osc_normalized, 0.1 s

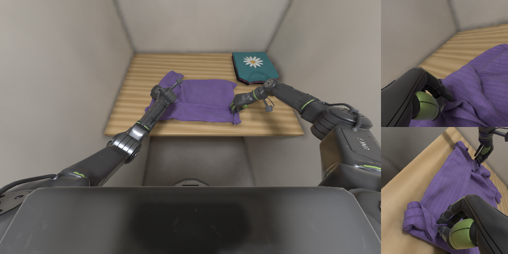R 551 -274 35, 9 0 -100, 8 100 0, 0, tips 17 48 121, 23 60 126, 3 54 123, -12 51 122, -27 53 109. L 664 175 48, 38 0 -92, -60 -76 -25, 0, tips 11 -56 117, 23 -54 124, 2 -61 127, -12 -52 121, -28 -53 109. Base. Head 0 60. Camera 91 -2 646, 50 0 -87, 0 -100 0

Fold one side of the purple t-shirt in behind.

[0.018, -0.002, -0.002, 0.000, 0.000, 0.000, 1.00, 0.000, 0.000, 0.000, 0.000, 0.000, 0.000, 0.000, 0.000, 0.000, 0.000, 0.000, 0.000, 0.000, 0.000, 0.000, 0.001, -0.003, -0.007, 0.000, 0.000, 0.000, 1.00, 0.000, 0.000, 0.000, 0.000, 0.000, 0.000, 0.000, 0.000, 0.000, 0.000, 0.000, 0.000, 0.000, 0.000, 0.000, 0.000, 0.000, 0.000, 0.000, 0.000]
